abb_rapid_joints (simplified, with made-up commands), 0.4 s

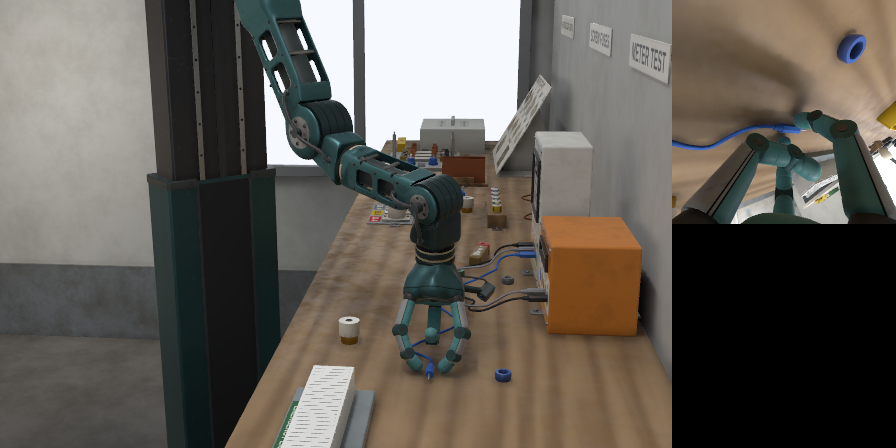R joints -10 23 57 8 -86 52, 530 32 862, 36 -35 -87, 63 -59 50, 32, tips 0 29 106, 19 11 152, -19 11 152. Torso joints 843. Base. Camera 1477 -752 1398, -81 53 -25, 55 83 -2
MoveAbsJ [-9.6,22.9,57.2,7.9,-86.2,52.1], v10, fine, tool0;
g_MoveTo 32.2;
Set_thumb [0.0,29.2,106.4];
Set_index [19.0,11.0,152.2];
Set_middle [-19.1,11.0,151.9];
Set_torso [843.1];
Set_base [0.0,0.0,0.0];

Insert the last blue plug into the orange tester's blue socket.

MoveAbsJ [-9.6,22.9,57.1,8.0,-86.1,52.0], v10, fine, tool0;
g_MoveTo 26.7;
Set_thumb [0.0,29.0,105.9];
Set_index [11.8,7.1,150.2];
Set_middle [-12.0,7.1,150.5];
